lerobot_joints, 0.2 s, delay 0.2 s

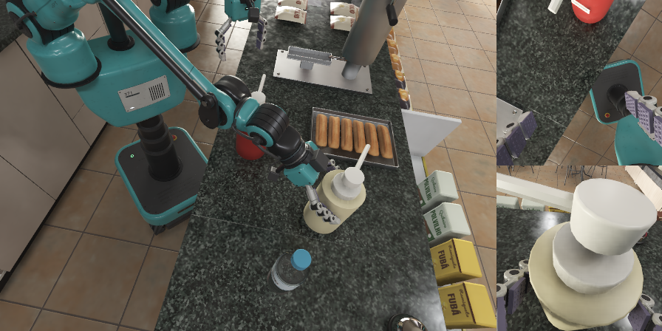R joints -23 57 120 11 39 -14, 830 196 132, 67 42 -62, 53 -85 0, 93. L joints 14 -15 118 1 87 -17, 336 254 198, 5 0 -100, -5 -100 0, 116. Torso joints 221. Camera 901 -160 669, -41 36 -84, 57 82 8
{"right_j1.pos": -23.1, "right_j2.pos": 57.5, "right_j3.pos": 120.4, "right_j4.pos": 11.2, "right_j5.pos": 38.7, "right_j6.pos": -14.3, "right_grip.pos": 80, "left_j1.pos": 14.5, "left_j2.pos": -14.9, "left_j3.pos": 118.2, "left_j4.pos": 0.7, "left_j5.pos": 86.8, "left_j6.pos": -17.2, "left_grip.pos": 100, "t1.pos": 221.0}

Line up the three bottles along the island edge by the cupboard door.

{"right_j1.pos": -23.1, "right_j2.pos": 56.7, "right_j3.pos": 120.2, "right_j4.pos": 11.3, "right_j5.pos": 38.5, "right_j6.pos": -14.3, "right_grip.pos": 69, "left_j1.pos": 14.5, "left_j2.pos": -15.1, "left_j3.pos": 118.1, "left_j4.pos": 0.7, "left_j5.pos": 86.7, "left_j6.pos": -17.2, "left_grip.pos": 100, "t1.pos": 221.2}
